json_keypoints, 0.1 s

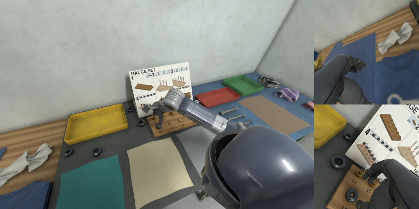R 470 -306 107, 0 0 -100, 97 -23 0, 45, tips 15 17 124, 24 76 125, 6 76 125, -10 40 66, -21 40 59. L 372 442 223, 0 0 -100, -98 -21 0, 96, tips 15 12 123, 21 -106 124, 4 -106 125, -13 -107 122, -28 -104 102. Base. Head -34 41. Camera 102 -47 601, 62 -42 -66, -56 -83 0
{"right": {"points": [470.5, -305.8, 226.5, 438.6, -298.3, 106.6, 501.4, -313.3, 106.4], "thumb": [14.9, 16.7, 124.2], "index": [23.8, 76.4, 125.4], "middle": [6.5, 76.1, 125.0], "ring": [-9.9, 40.0, 65.8], "little": [-21.1, 39.5, 58.9]}, "left": {"points": [371.7, 441.8, 342.6, 314.8, 429.6, 222.6, 428.3, 453.6, 222.5], "thumb": [15.1, 12.0, 123.1], "index": [21.1, -105.7, 124.2], "middle": [4.0, -106.2, 125.3], "ring": [-12.5, -106.9, 121.5], "little": [-28.1, -104.4, 102.2]}, "base": [0.0, 0.0, 0.000], "head": [-0.597, 0.723]}

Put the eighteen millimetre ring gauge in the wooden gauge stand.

{"right": {"points": [471.6, -303.1, 226.1, 438.8, -295.7, 106.2, 503.4, -310.6, 106.0], "thumb": [14.9, 14.7, 124.2], "index": [23.8, 78.8, 125.4], "middle": [6.5, 78.6, 125.0], "ring": [-9.9, 39.9, 65.9], "little": [-21.5, 39.7, 58.4]}, "left": {"points": [371.7, 441.8, 342.5, 314.8, 429.7, 222.6, 428.3, 453.6, 222.4]}, "base": [0.1, 0.0, 0.000]}
